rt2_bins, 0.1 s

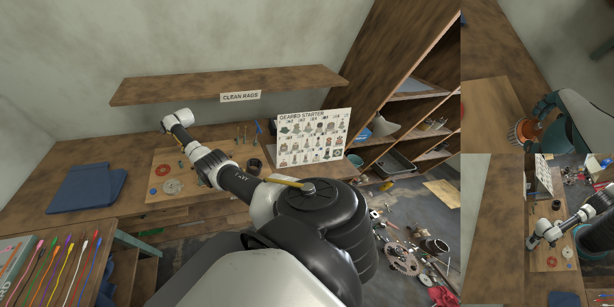R 694 -289 128, 0 0 -100, 100 -1 0, 42, tips 15 18 124, 24 76 125, 6 76 125, -10 40 66, -21 39 60. Base. Head -44 49. Camera 52 -58 724, 47 -46 -75, -69 -72 0

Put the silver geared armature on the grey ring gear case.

0 128 128 128 128 128 128 148 128 130 128 128 126 128 128 126 128 128 128 128 128 128 128 128 128 128 128 128
